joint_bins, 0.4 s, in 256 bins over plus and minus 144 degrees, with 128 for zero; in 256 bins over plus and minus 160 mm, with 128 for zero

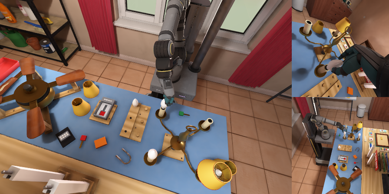R joints -22 -28 -28 133 11 42 -41, 368 8 1015, -1 1 -100, 88 47 0, 20, tips 13 16 105, 13 62 105, 5 36 62. Torso joints 497. Base. Camera 704 -23 1511, -54 -10 -83, -27 96 6

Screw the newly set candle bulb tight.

107 143 102 115 140 152 89 63 128 128 128 128 128 128 128 128 129 128 128 128 128
